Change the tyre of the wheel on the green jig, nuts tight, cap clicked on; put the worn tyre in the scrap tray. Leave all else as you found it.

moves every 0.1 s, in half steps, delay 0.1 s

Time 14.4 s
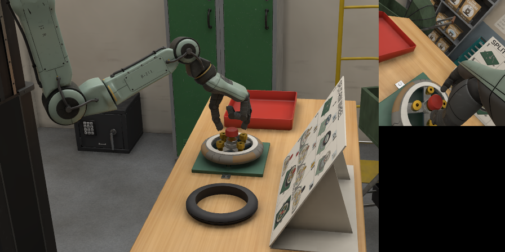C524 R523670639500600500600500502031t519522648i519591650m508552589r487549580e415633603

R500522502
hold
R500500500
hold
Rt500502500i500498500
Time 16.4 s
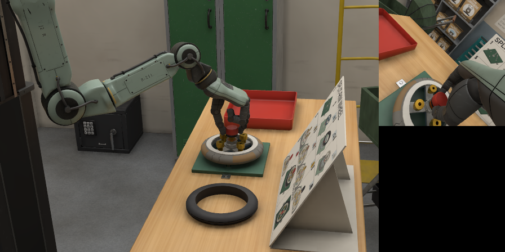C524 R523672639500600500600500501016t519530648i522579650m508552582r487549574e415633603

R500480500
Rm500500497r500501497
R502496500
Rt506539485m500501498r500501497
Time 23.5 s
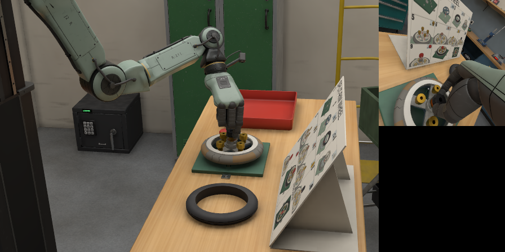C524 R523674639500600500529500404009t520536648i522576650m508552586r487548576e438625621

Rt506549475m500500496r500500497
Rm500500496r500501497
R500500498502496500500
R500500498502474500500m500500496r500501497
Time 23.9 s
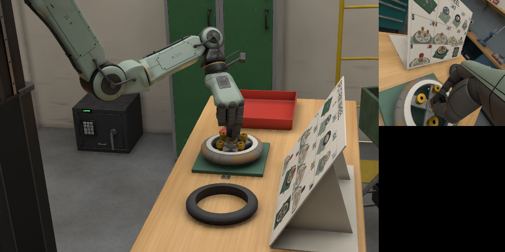C524 R523674639500600500529500404008t520537648i521576649m508552582r487549573e438625621

R500500498500446500500
R502498498500428500500m500501497r500501497
R502500498500424500500
R502500500500424498500t499548476m500501498r500501498
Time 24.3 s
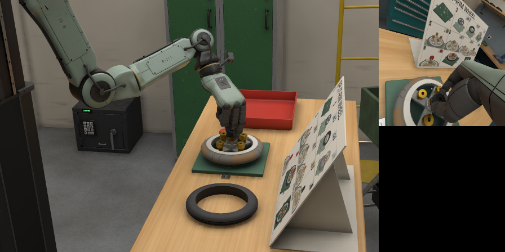C524 R523673639499600500559501419008t526537648i521577650m508552578r487550569e430629615

R497500495500426498500
R494500491500428498500t495541478i509455474m500501499r500501499
R491500484500432500500t497537479i509459477
R486498489502434502500t495521487i509460477
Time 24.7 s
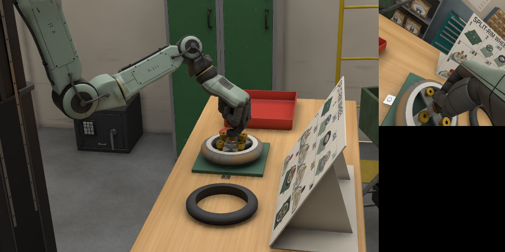C524 R525674640500600500593500462000t532563639i522568647m508553576r487551567e420632607

R485498491500436500500t494521488i508461478
R485498493500446500500
R485500495500470500500t494519489i509460477
R487500495i509459476
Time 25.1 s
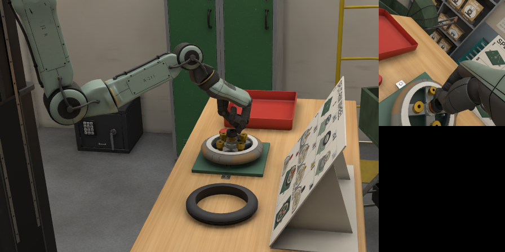C524 R525673640500600500600500508000t533567638i522568648m508554575r487552567e416633603

Rt493519488i509458475
hold
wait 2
R496498499500500500500
Rt494517487i509458475
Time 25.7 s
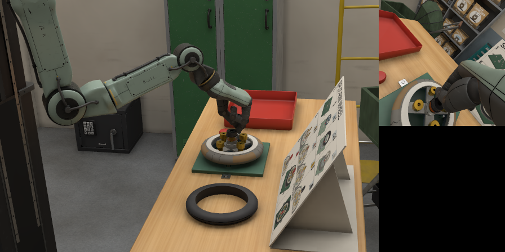C524 R525673640501600500599499512000t534569638i522568648m508554575r487552567e415633602

Ri508459476
Ri508460476
Rt494517486i508461477
Rt493512491i506467483m500501498r500501498
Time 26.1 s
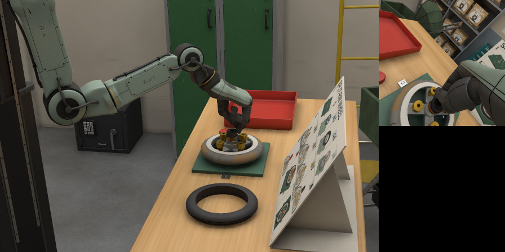C524 R525673640501600500599499512000t534567638i522566648m508554575r487552567e415633602

Rt487476508i496510505m499499513r500497512
Rt487478508i496511505m499498515r500497513
Rt490471507i496512504m500499509r500498508
Rt489467507i497509501m500500503r500500504
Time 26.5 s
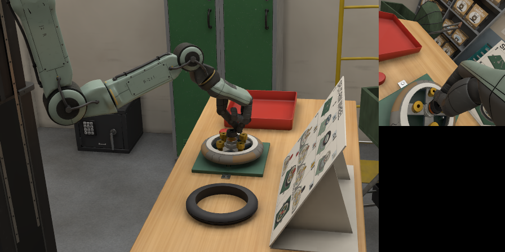C524 R525672640502600501599498512000t531560640i521572652m508552585r487549576e416633602

Rt488460507i498508499m500500502
Rt488463506i498506499m500500503
Rt489468505i499506498
Rt492479504i499505498
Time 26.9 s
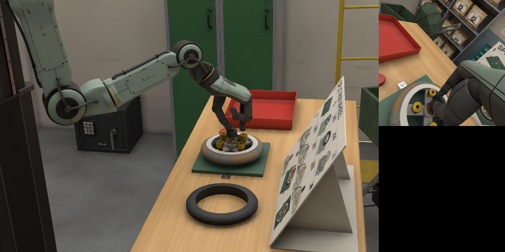C524 R525670640502600501599498512012t521534645i520579653m508552589r487549579e416633603

Rt502507500
Rt505515500
R496498491t506514500
R490500478
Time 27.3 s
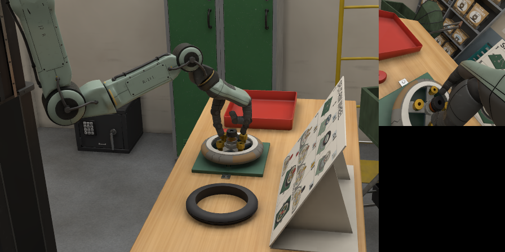C524 R524673640501600500599499512027t517522648i520583651m508552590r487549580e415633602

R483502474500500502500t501503500
R475502483
R474500507t500501500
R483498537
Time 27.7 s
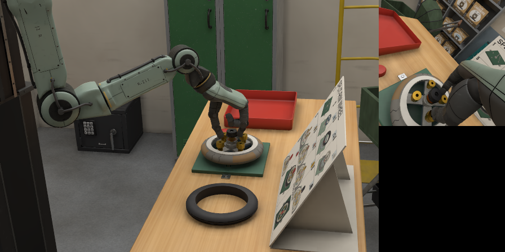C524 R521673635500600500599500512020t520529648i520584651m508552590r487549580e411633601

R503500549i500496499
R531502541i501490498
R544500506i501491497
R531498465i500497499
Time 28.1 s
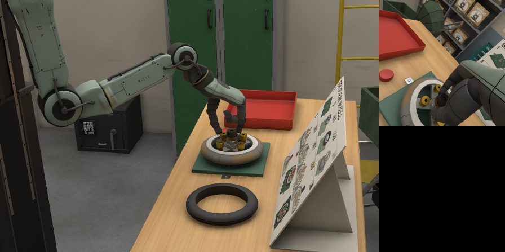C524 R522673642500600500599500512020t520529648i519585651m508552590r487549580e414633602

R499498451i499501501
R467498461t494504500
R456498496t497504500
R468500537t499501500
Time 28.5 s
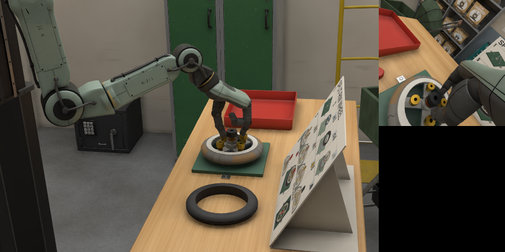C524 R522673636500600500599500512020t520529649i520584651m508552590r487549580e413633601

R500502551
R531502541i501490499
R544500504i501491498
R531498465i500498499
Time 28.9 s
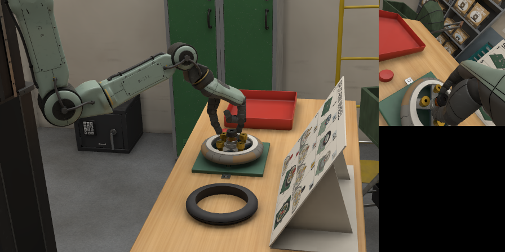C524 R522673643500600500599500512020t519530649i519585651m508552590r487549580e414633602

R499498451i499501500
R466500463
R456500498t497504500
R469500535t500501500
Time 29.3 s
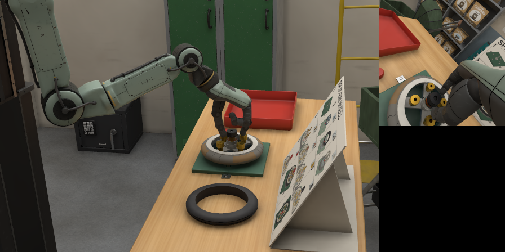C524 R522673636500600500599500512020t520529649i520584651m508552590r487549580e413633601

R499500549
R531502541i501490499
R544500504i501491499
R531498465i500497500
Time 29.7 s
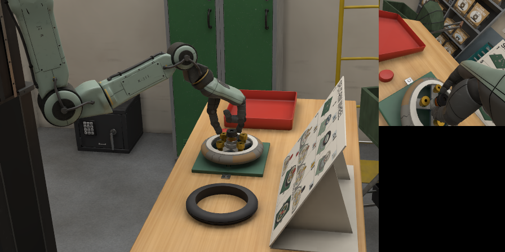C524 R522673643500600500599500512020t519530649i519585651m508552590r487549580e414633602

R499498451i499500500
R466500463t494504499
R456500496t496504499i499501500
R469500535t499501500
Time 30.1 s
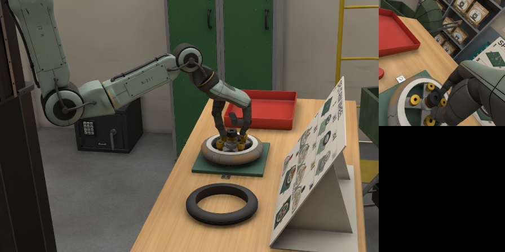C524 R522673636500600500599500512020t520529649i520583651m508552590r487549580e413633601

R498500551
R531502541i501490498
R544500504t501500500i501491498
R531498465i500498500
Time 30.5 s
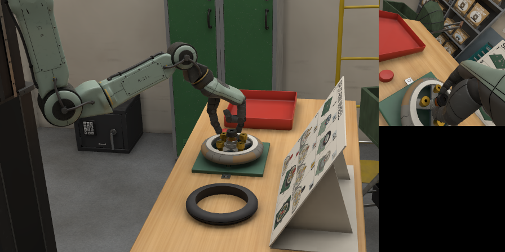C524 R522673643500600500599500512020t519530649i519585651m508552590r487549580e414633602

R499498451i499501501
R467500461t494504499
R456500496t497504499
R468500537t499501500
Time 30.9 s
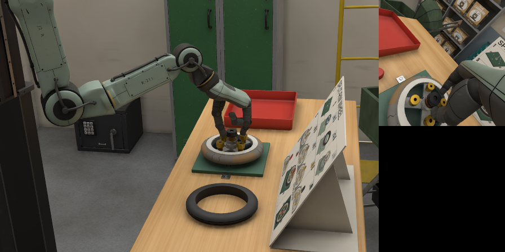C524 R522673635500600500599500512020t520529649i520584651m508552590r487549580e413633601

R498500551
R531502541i501490498
R544502504i501491498
R531498465i500497499
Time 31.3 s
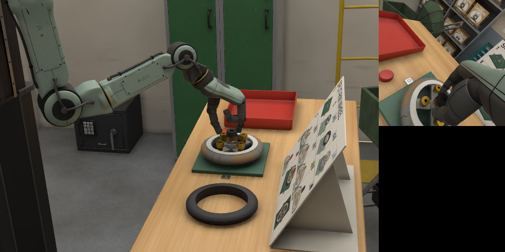C524 R522673643500600500599500512020t519530649i519585651m508552590r487549580e414633602

R499498451i499501501
R467500461i499502501
R456500496
R468500537
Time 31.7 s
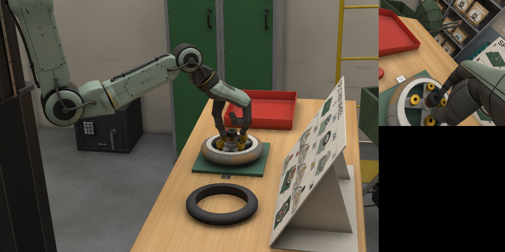C524 R522673635500600500599500512020t519529649i520584651m508552590r487549580e413633601

R500500551
R531502541i501490499
R544500504i501491498
R531498465i500497499
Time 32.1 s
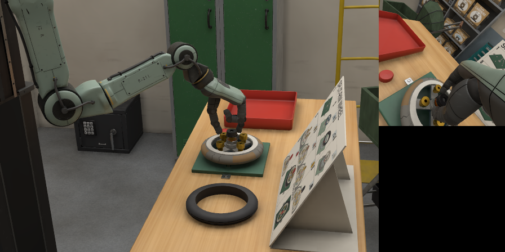C524 R522673643500600500599500512020t519530649i519585651m508552590r487549580e414633602

R499498451i499500500
R467498461i499502501
R456500496t497504499
R469500535t500501500
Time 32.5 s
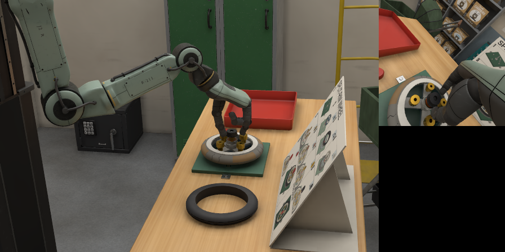C524 R522672636500600500599500512020t519529649i520583651m508552590r487549580e413633601

R498500551
R531502541i501491498
R544502504i501491498
R531498465i500497499
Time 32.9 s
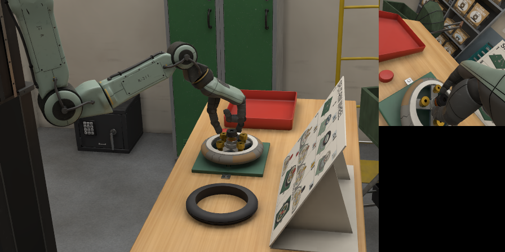C524 R522673643500600500599500512020t519530649i519585651m508552590r487549580e414633602

R499498451i499501501
R467500461t494504499
R456500496t496504499
R468500537t499501500
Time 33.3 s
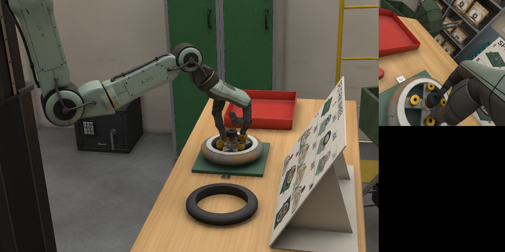C524 R522672636500600500599500512020t520529649i519584651m508552590r487549580e413633601

R498500551
R531502541i501490498
R544500504i501491498
R531498465t501500500i500497500
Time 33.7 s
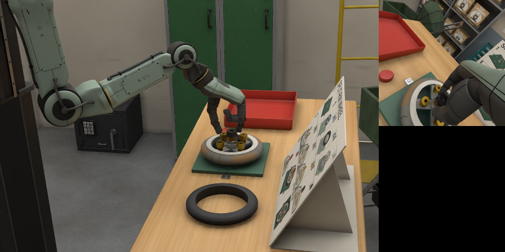C524 R522673643500600500599500512020t519530649i519585651m508552590r487549580e414633602

R499500451i499501501
R467500461t494504499
R456500496
R469500535
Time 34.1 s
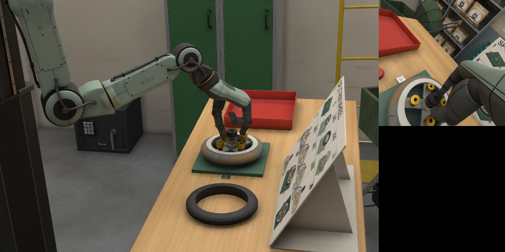C524 R522672636500600500599500512020t520529649i520584651m508552590r487549580e413633601

R487500548i500498499
R493502537i501490498
Ri501489498
Ri501490498
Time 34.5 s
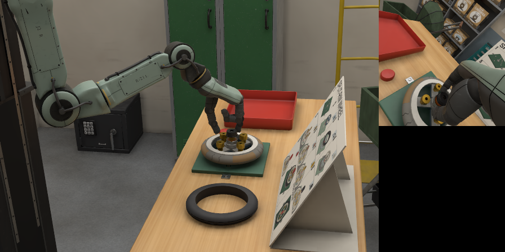C524 R519672642500600500599500512022t519530649i519589651m508552590r487549580e411633601

Ri501492498
R511500496
R536500501i500491498
R547498491i500493498
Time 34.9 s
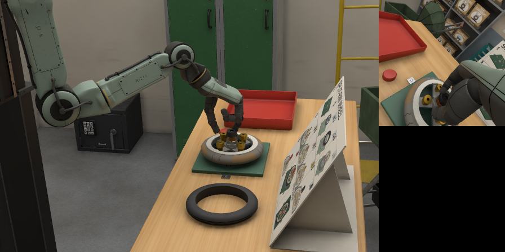C524 R519673643500600500599500512019t519530649i520583650m508552590r487549580e412633602

R531498465i499501501
R501500453i499505502
R466500463
R454500497i499503501
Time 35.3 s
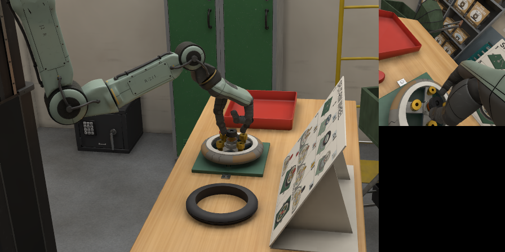C524 R525672637500600500599500512021t521527649i520581650m508552590r487549580e416633602

R469500535
R499500549
R531502541i501491499
R544502506i501491498
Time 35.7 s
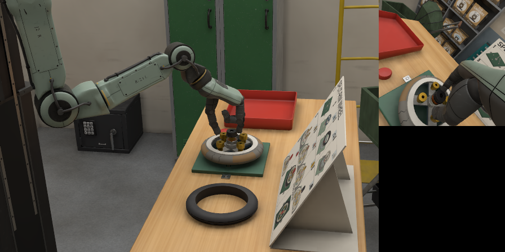C524 R520672640500600500599500511022t519530649i519590652m508552590r487549580e412633601

R531498465i500497499
R499498451i499500500
R467500461i499502501
R456500496
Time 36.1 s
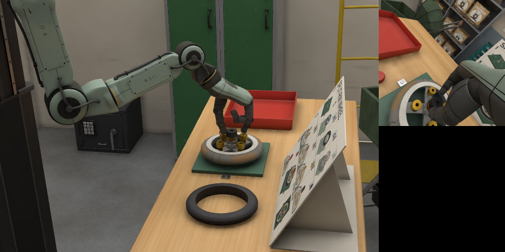C524 R525672637500600500599500512021t521527649i520582650m508552590r487549580e416633602

R469500535
R500500551
R531502541i501490499
R544500504i501491498
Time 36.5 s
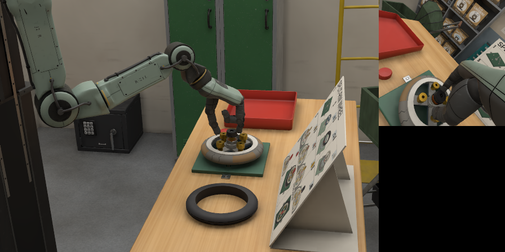C524 R520672641500600500599500511022t519530649i519590652m508552590r487549580e412633601

R531498465i500497499
R499498451i499501500
R467500461
R456500496t497504499
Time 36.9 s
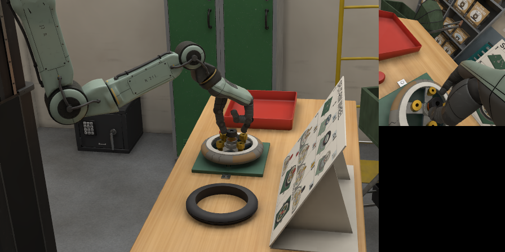C524 R525672637500600500599500512021t522527649i520582650m508552590r487549580e416633602

R469500535t500501500
R498500551
R531502541i501491499
R544502504i501491499
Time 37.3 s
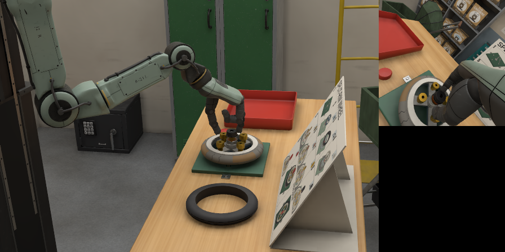C524 R520672641500600500599500511022t519530649i519590651m508552590r487549580e412633601

R531500465i500497500
R499498451i499500500
R467498461
R456500496t496504499
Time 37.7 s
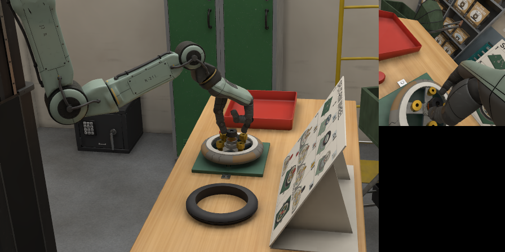C524 R525672638500600500599500512022t522527649i520583651m508552590r487549580e416633602

R469502535t499501500
R498500551i500498500
R531502541i501491499
R544500504i501491499
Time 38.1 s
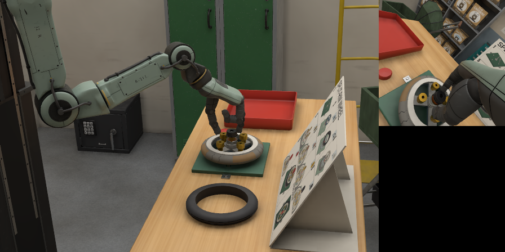C524 R520672641500600500599500511022t519530649i519589651m508552590r487549580e412633601

R529498465i500497500
R499500451i499500500
R467500461t494504499
R456500496i499501500
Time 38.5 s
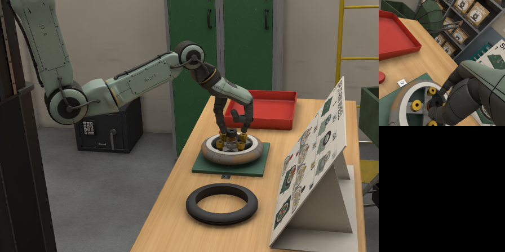C524 R525672637500600500599500512021t522527650i520582651m508552590r487549580e416633602

R469500535
R498500551
R531502541t500499500i501491499
R544502504i501491498
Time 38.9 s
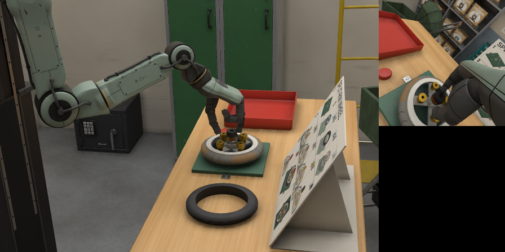C524 R520672641500600500599500511022t519530649i519590652m508552590r487549580e412633601

R531500465i500497499
R505498452i499500500
R484500464t494504499i499502501
R479498492t496505499
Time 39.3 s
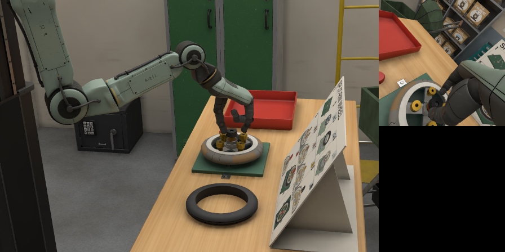C524 R525672637500600500599500512022t522526649i520582650m508552590r487549580e416633602

R486494518t499502500
R493494525500512500500
R499498514500536500500t501500500
R499500504500554500500
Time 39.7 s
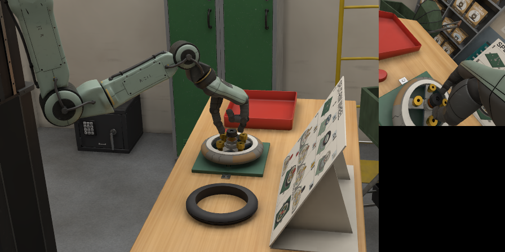C524 R522671639500600500600500508019t518530649i519584651m508552590r487549580e414633602

R500500500500556500500
R500498500500536500500
hold
hold
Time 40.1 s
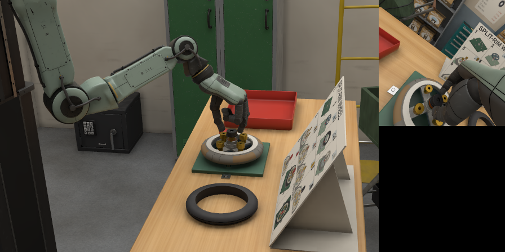C524 R522671639500600501596500473019t519530649i519584651m508552590r487549580e417632605

hold
R504506499
R506512499498498502500t500496500i499503500
R504514501
